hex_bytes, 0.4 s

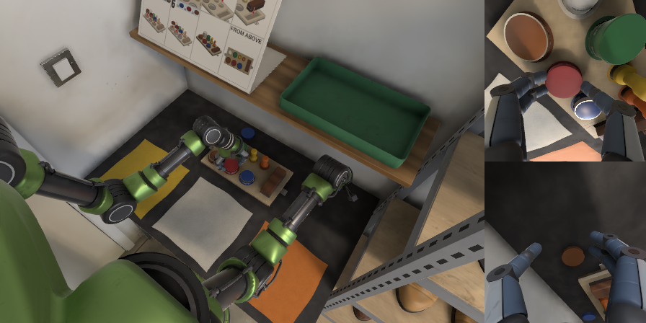R 311 920 437, 0 100 0, -85 0 -53, 73, tips 0 -46 145, 12 45 146, -12 44 146. L -28 948 572, 0 100 0, 98 0 20, 48, tips 0 32 145, 12 -34 146, -12 -33 146. Base. Camera 991, 1 85 52, 100 -1 0

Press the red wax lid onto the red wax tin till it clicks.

8008008008008008006A98008008008008008008008008008097FB851800800800BCC800800800800800800800800800800800800
